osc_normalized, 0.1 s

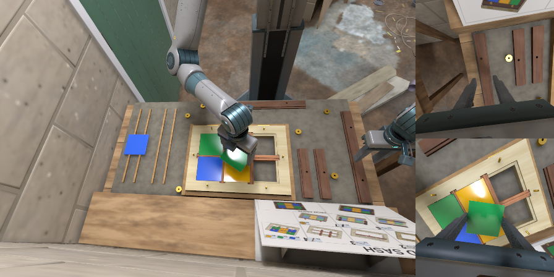R 556 -180 94, 0 -1 -100, 56 83 -1, 99. L 562 271 92, 0 0 -100, -1 -100 0, 49. Base. Camera 880 -162 881, -44 -15 -89, -8 99 -13

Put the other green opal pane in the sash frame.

[0.057, 0.133, -0.012, -0.006, -0.004, 0.191, -0.39, 0.000, 0.000, 0.000, 0.000, 0.000, 0.000, 0.24, 0.000, 0.000, 0.000]
